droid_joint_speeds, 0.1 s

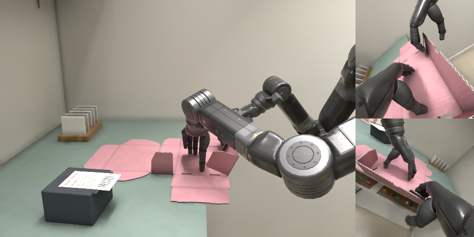R joints 18 20 -17 132 15 -91 28, 439 -146 832, 13 15 -98, 99 7 14, 61, tips 15 9 124, 21 86 125, 4 84 125, -12 85 122, -27 83 111. L joints 64 12 -54 73 73 -72 -36, 542 -34 816, 1 -2 -100, -16 99 -2, 96, tips 16 9 123, 21 -105 124, 4 -106 125, -13 -107 122, -28 -104 103. Torso joints 231. Base. Camera 472 853 1200, 15 -95 -28, -99 -15 -1

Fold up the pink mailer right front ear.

[0.18, 0.14, 0.28, -0.27, 0.36, 0.10, -0.17, 0.38, 0.000, 0.000, 0.000, 0.000, 0.000, 0.000, 0.000, 0.000, 0.000, 0.000, 0.000, 0.000, 0.000, 0.000, 0.000, 0.00, 0.00, 0.00, 0.00, 0.00, 0.00, 0.00, 0.00, 0.000, 0.000, 0.000, 0.000, 0.000, 0.000, -0.005, -0.007, -0.010, 0.000, 0.000, 0.000, 0.000, 0.000, 0.000, 0.000, 0.000, 0.000, 0.00]
